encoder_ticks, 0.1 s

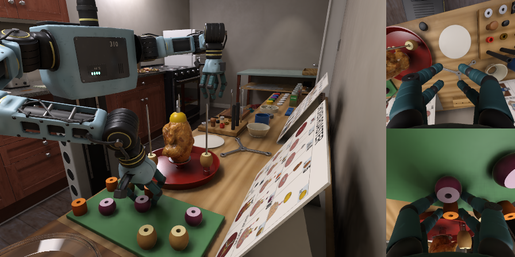R joints 69 48 -88 94 94 -69 -162, 452 -149 835, -14 32 -94, -92 -39 0, 35, tips 18 -26 131, 19 26 131, -19 21 132, -19 -22 133. L joints 99 71 -90 122 97 -96 -43, 397 267 1021, 0 0 -100, 7 100 0, 27, tips 18 21 131, 19 -22 131, -19 -21 131, -19 21 131. Torso joints 704. Base. Camera 856 -477 1197, -57 75 -34, 80 60 -2
2828,2593,1043,3116,3122,1262,210,35,18,-26,131,19,26,131,-19,21,132,-19,-22,133,3169,2857,1028,3441,3148,961,1563,27,18,21,131,19,-22,131,-19,-21,131,-19,21,131,704,0,0,2048

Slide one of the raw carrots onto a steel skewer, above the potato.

2846,2599,1053,3134,3130,1241,225,35,18,-26,131,19,25,131,-19,17,132,-19,-17,132,3169,2857,1028,3441,3148,961,1563,26,18,21,132,19,-21,132,-19,-21,132,-19,21,131,704,0,0,2048
